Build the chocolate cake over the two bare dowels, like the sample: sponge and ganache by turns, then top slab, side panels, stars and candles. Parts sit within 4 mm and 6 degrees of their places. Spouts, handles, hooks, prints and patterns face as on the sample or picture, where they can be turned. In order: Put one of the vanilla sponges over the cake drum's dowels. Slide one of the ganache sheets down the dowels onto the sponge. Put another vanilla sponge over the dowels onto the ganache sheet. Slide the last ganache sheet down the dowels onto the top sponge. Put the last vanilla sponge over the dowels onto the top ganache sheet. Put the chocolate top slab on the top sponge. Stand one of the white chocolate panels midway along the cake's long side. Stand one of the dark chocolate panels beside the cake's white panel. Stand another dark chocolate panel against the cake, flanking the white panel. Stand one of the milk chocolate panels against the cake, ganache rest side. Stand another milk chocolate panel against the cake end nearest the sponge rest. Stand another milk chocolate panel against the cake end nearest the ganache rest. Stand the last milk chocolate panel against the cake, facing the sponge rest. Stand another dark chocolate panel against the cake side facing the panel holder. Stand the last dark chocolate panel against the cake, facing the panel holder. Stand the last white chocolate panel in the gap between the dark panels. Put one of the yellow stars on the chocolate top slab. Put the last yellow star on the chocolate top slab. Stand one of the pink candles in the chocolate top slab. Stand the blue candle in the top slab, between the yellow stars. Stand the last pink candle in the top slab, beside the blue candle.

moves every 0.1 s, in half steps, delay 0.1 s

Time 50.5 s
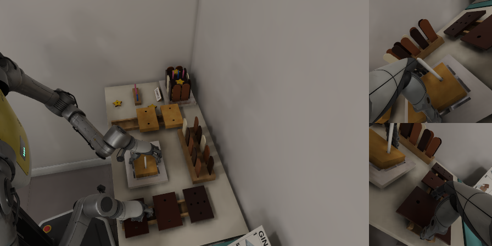C549 R470768353500600500596500526090t510498634i526604636m507604635r489546562e415719263 L474765417500600502403500477103t508515631i525383632m507382633r489382629e376718460

Rt497506500i500497500
Rt497507500i500496500m500495500
Rt497507500
Rt497507500
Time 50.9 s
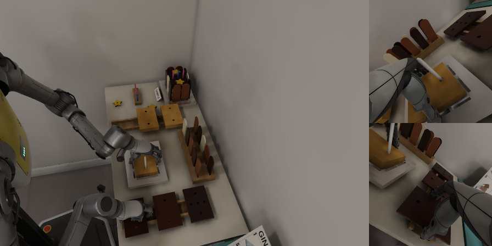C549 R469768353500600500596500526087t510499634i526602636m507602635r489546562e415719263 L474765417500600502403500477103t508515631i525383632m507382633r489382629e376718460

R498492501t497507500 L497492500
R498486501t497507500 L497482500e507494507
R502474506t496507500 L498466501e511490512
R508464514t496506500 L499450506e512488514
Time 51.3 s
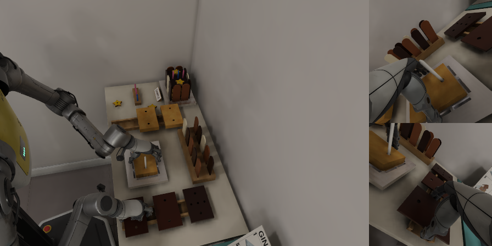C549 R470765354500600500596500526086t510500633i526602636m507602635r489546562e416719263 L474762417500600502403500477103t508515631i525383632m507382633r489382629e377717461

R517452532t496506500 L498448521e508484521
R529444551t496508500i501495500m500494500 L499458547e498480536
R537438567t496508500 L500470576e487474551
R537438574t496508500 L499480596e478468559
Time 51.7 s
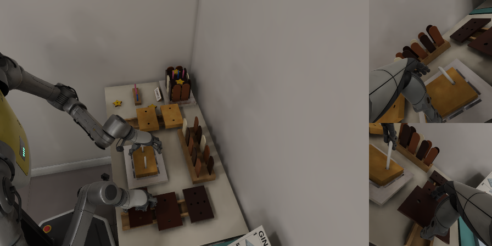C549 R476754363500600501596500526084t510500633i526600635m507600635r489546562e425723274 L474753427500600502403500477103t508515631i525383632m507382633r489382629e376713469

R535438578t496508501i500497501 L498486604499498498500e471464560
R531440579t496508501 L496490606e469462556
R522442580t496508500 L493496605498498501500
R508446585t496508500m500496500 L491500605498500501500
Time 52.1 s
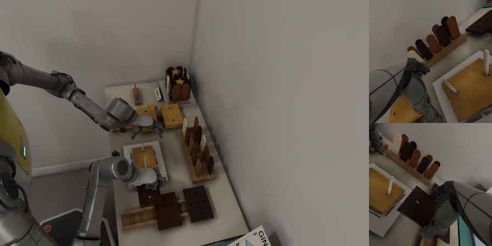C549 R483742380500600500596500526083t510501634i527600636m507600635r489546562e437724294 L474751449500600501403500476103t508515631i525383632m507382633r489382629e369705481

R493452588t496508500e535496602 L489502606
R479462591t496507500e523494599 L487506607
R471476594t496507500e510494598 L487506600499498498500
R468490596t496507500e502494594 L487506590
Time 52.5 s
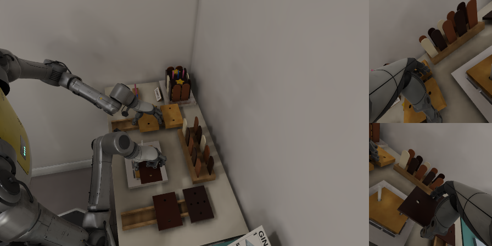C549 R479735400500600500597500526082t511501634i527600636m507600635r489546562e442724315 L472753471500600500403500476103t508515631i525383632m507382633r489382629e362697490

R470500590t496507500e498492584 L491502570
R473506580t496507500e495490572 L493500546
R479508561t496507500e494490553 L497498524
R486506539t496507500m500496500
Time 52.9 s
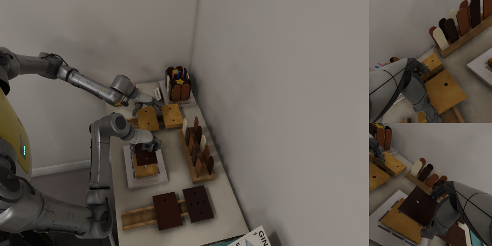C549 R474736418500600499597500526082t511502634i527600636m507600635r489546562e441722331 L470754483500600500403500476103t508515631i525383632m507382633r489382629e359693493

R494502519t496506500
Rt496506500
R499498498t496506500
Rt496506500
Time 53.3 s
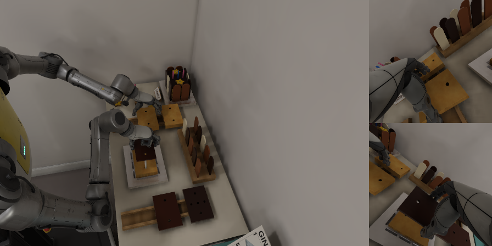C549 R473737421500600500596500526082t511502634i527600636m507599636r489546562e440721333 L470754483500600500403500475103t508515631i525383632m507382633r489382629e359693493

Rt496506500
Rt496506500i500498500
Rt496507500i500497500m500495500
Rt496507500
Rt496507500
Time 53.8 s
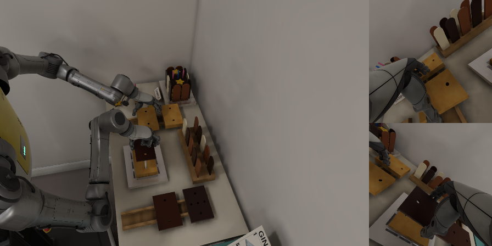C549 R473737421500600500596500526081t511502634i527599636m507599636r489546562e440721333 L470754483500600500403500475103t508515631i525383632m507382633r489382629e359693493

R500498493t496507500m500496500 L501498494
Rt496507500
Rt496507500
Rt496507500
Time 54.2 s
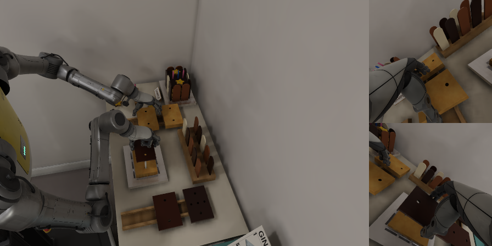C549 R473737420500600500596500526081t511502634i527599636m508599636r489546562e440721333 L471754483500600500403500475103t508515631i525383632m507382633r489382629e359693493

Rt496507500
Rt496507500
R498500497496500498500t496507500
R498504497491500494500t496507500
R496506498490500492500t496507500
R496506498490500492500t496507500
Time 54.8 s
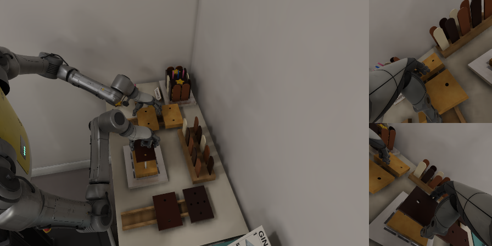C549 R473738420503600496596498526081t511502634i527599636m508599636r489546562e440721334 L471754483500600500403500475103t508515631i525383632m507382633r489382629e359693493

R498508497t496507500
R498508497t496507500
R498512497t496507500
R498514497t496507500
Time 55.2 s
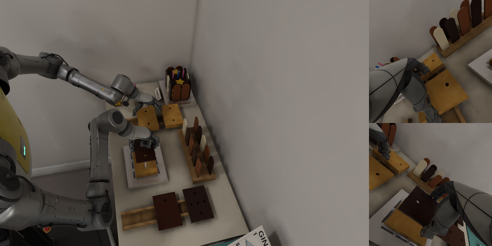C549 R473740420505600492596497526081t511502634i527599636m508599636r489546562e440721334 L471754483500600500403500475103t508515631i525383632m507382633r489382629e359693493

Rt496507500
Rt496507500
R500498497t496507500
Rt496507500
Rt496507500
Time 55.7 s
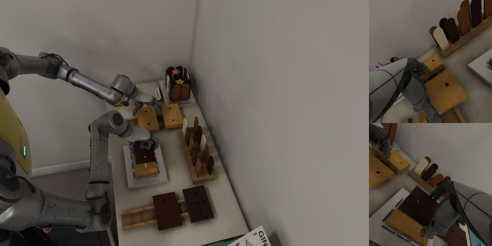C549 R473742420505600492596497526080t511502634i527599636m508599636r489546562e440721334 L471754483500600500403500475103t508515631i525383632m507382633r489382629e359693493

Rt496507500
R498498497t497506500i500499500m500497500
R498500497t499502500m500499500
R499502498t500499500i500501500m500501500
R499502498
Rt500499500i500501500m500501500
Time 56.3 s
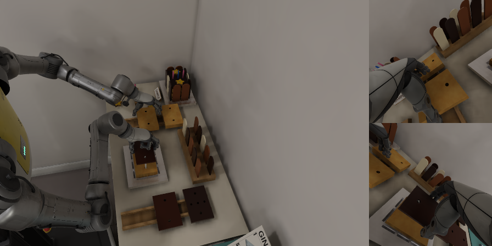C549 R473742420505600492596497526083t510501634i527600636m508600636r489546562e440721334 L471754483500600500403500475103t508515631i525383632m507382633r489382629e359693493

R499496496t500499500i500501500m500501500
R499492496t500498500i500503500m500503500
R500484497t499494500i500507500m500507500r500499502
R499474498t500501500i499503500m499499499r500498510
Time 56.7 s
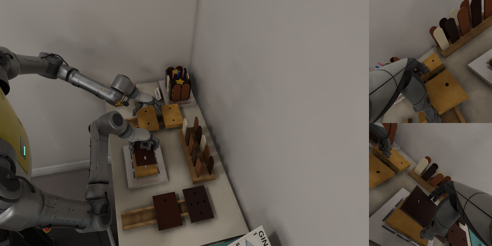C549 R473742420505600492596497526088t510498633i527603636m508602636r489546562e440721334 L471754483500600500403500475103t508515631i525383632m507382633r489382629e359693493

R496466505t501508501i499494500m499493500
R494466512501502502500t502512501i499489500m499489500e511488526
R493474522504502502500t502512500i500490499m500489500
R492486530507500503500i500491500m500495500
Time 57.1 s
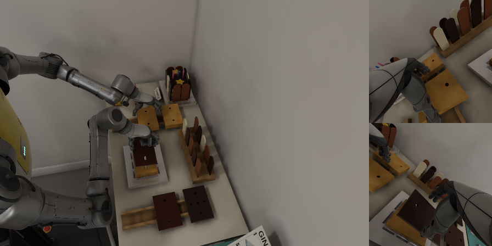C549 R472735422505600493597497526075t511506634i526597636m507596636r489544571e441719338 L471754483500600500403500475103t508515631i525383632m507382633r489382629e359693493

R491496536508500504500t500502500i500497500m500496500e506488525
R490498534509502506500t500502500i500497500e519484523
R491500529t500503500m500497500r500500499e517486517
R493506522505500504500t500499500i500499500m500499500r500499500
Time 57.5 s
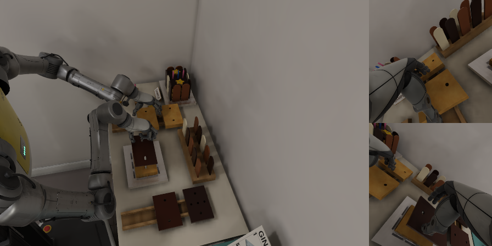C549 R470734430501600498597499525063t512511634i526591636m507590636r489544571e443717343 L471754483500600500403500475103t508515631i525383632m507382633r489382629e359693493

R496514512t500500499
R498522501t500499500i500499500
R498532497t500501500
R499542496r500501500
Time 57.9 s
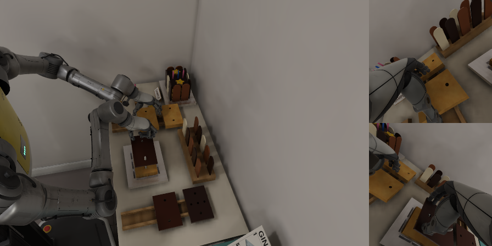C549 R470738433500600500597500525062t512511634i526590636m507589636r489543572e442718343 L471754483500600500403500475103t508515631i525383632m507382633r489382629e359693493

R499548496
R499548496t500501500
R499548496 L499506496
R500546497i499499500e500504490 L499514496
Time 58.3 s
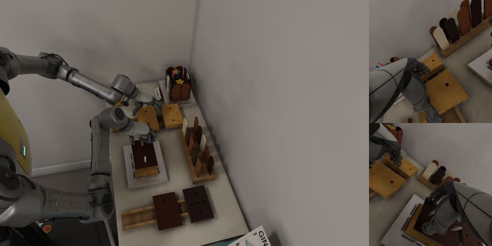C549 R470748433500600500597500525062t512512634i526590635m507589636r489544571e440719340 L471754483500600500403500475103t508515631i525383632m507382633r489382629e359693493

R500542497e501502492 L500526497
R500534497 L499536498t500498501i500502501m500503501r500501501
R498526497t500501500 L499534498t501495503i500505503m500506503r500505503
R498518497 L498524497m500506502
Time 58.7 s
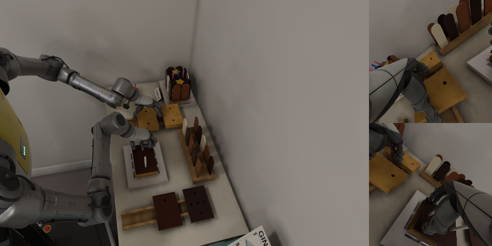C549 R470756433500600500597500525061t512512634i525589635m507589635r489544571e439720339 L471760483500600500403500475103t508515631i525384633m507383634r489382629e360696490

R498508497 L498510497t501495502i500505502m500505501r500506502
Ri501500500 Lt500495502i500502501m500501500
Lt500500501m500501500r499501500
R500500497 Lt500498500i500502500m500502500r499502500
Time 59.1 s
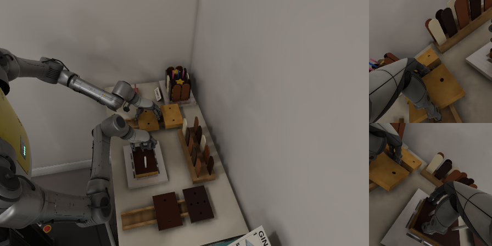C549 R470758432500600500597500525061t512513634i526589635m507590635r489544571e439720338 L471763483500600500403500475103t509508634i525388635m507389635r489389632e360697490

Lt500497500i500505500m500505500r500504500
Rt500499500 Li500506500m500505500r500504500
Lt500501500i500499500m500505500r500504500
Lt497518492i500502501m500501500r500505500
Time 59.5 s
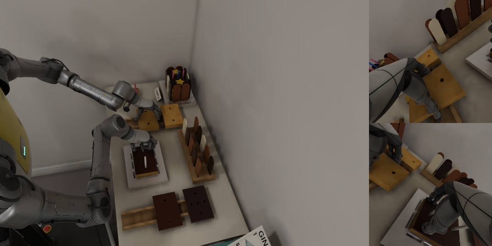C549 R470758432500600500597500525061t512512634i526589635m507589635r489544571e439720338 L471763483500600500403500475100t509509633i525392635m507392635r489392631e360697490

Lt497512495i500506501m500501500
Rm500501500 Lt497504499i500511502m500504501r500504500
Lt498493502i500509501m500505500r500504500
Lt499492502i500507500m500505500
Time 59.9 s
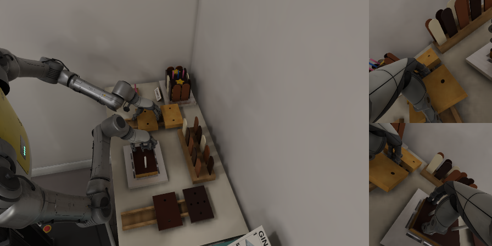C549 R470758432500600500597500525061t512512634i526589635m507590635r489544571e439720338 L471763483500600500403500475103t508519629i525398637m507396636r489397631e360697490

Lt498495501r500502500
Lt498496501
Ri499501500 Lt498497500r500501500
Lt500487502i499513500m500510500r500504500
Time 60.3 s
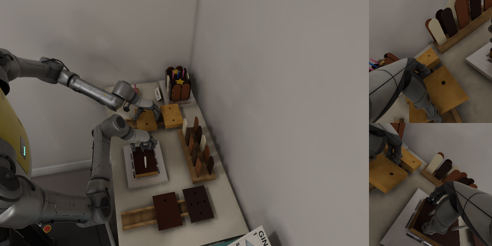C549 R470758432500600500597500525061t512512634i526589635m507590635r489544571e439720338 L471763483500600500403500475098t508515631i525401636m507399635r489400631e360697490

Lt499487502r500507500
Lt499488502r500510500
L500498500t499490501i499512499r500502500
Lt498491501r500502500
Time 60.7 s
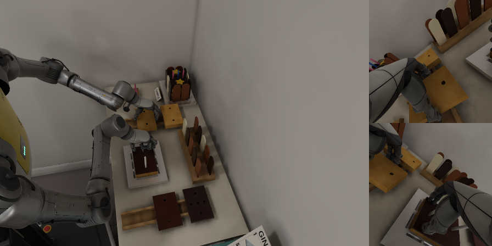C549 R470758432500600500597500525062t512512634i525590635m507590635r489544571e439720338 L471763483500600500403500475090t509510632i525404636m507403636r489404631e360697490

Lt498492501r500502500
Ri501500500 Lt498492501
Rm500500501 Lt497493500r500503500
Lt497493500i500510500
Lt497494500
Lt496494500
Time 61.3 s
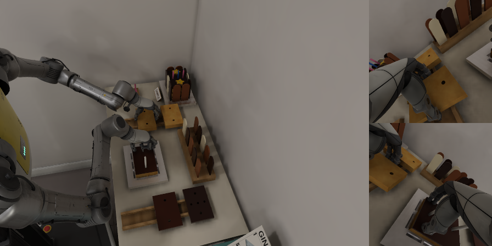C549 R470758432500600500597500525062t512512634i526590635m507589636r489544571e439720338 L471763483500600500403500475087t509509632i525405635m507405635r489404631e360697490

Lt496494500
Lt496494500
Rm500501500 Lt496494500
R499490498t499497500i500503500m500505500 Lt495494500
R499478498 Lt495494500
R500458497 Lt495494500
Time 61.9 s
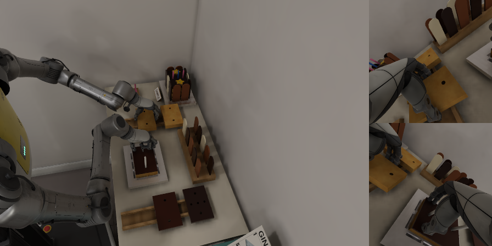C549 R470756433500600500597500525067t512510634i526592635m507593636r489544571e439720339 L471763483500600500403500475087t509509632i525406635m507405635r489405631e360697490

R499438496m500500499 Lt495494500
R498426497m500499500 Lt495494500
R498422497e518484522 Lt494494500
R501426492 L499490498t494494500
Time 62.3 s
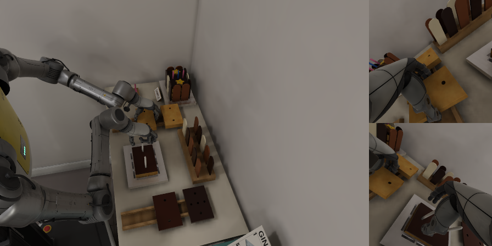C549 R470742432500600500597500525068t512509634i526593635m507593635r489544571e441718341 L471763483500600500403500475087t509509632i525406635m507405635r489405631e360697490

R507436485 L499480496t494494500
R515454465t499496500i500504500m500504500 L498462484t494494500
R525476438t499493500i500507500m500507500 L496444463t494494500
R535498414t498490500i499510500m500510500e522512431 L497430443t494494500
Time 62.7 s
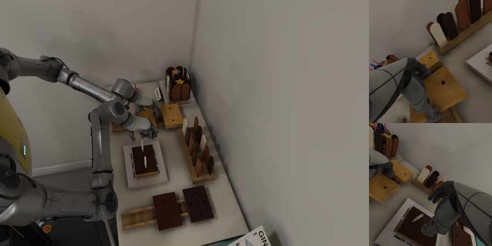C549 R473732426500600500597500525075t511506634i526597636m507597636r489544571e444718338 L470756480500600500403500475087t509509632i525406635m507405635r489405631e359696491

R541514402t498489500i499511500m500511500 L498426428t494494500r501502500
R545524400t498489500i500511500m500511500 L498426421t494494500
R544532403t499491499i500505501m500509500 L497428416t494494500
R541536405500498500500i500504499e506506401 L499432415t494494500r500502500
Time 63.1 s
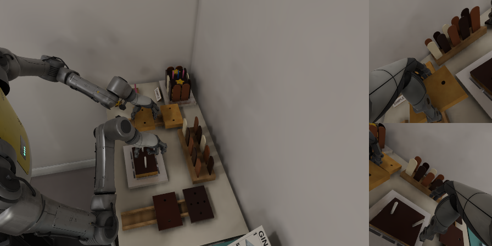C549 R482737405500600500597500525102t509492633i526610636m507610636r489544571e446721318 L470741465501600500403501475087t509510632i525406635m507405635r489405631e362696491

R541536405e506500398 L501438411t494494500e548504488
R541538402e500496400 L504450404t494494500
R541542405e494494404 L509462398t494493500
R539546406e490490406 L513478393t494493500
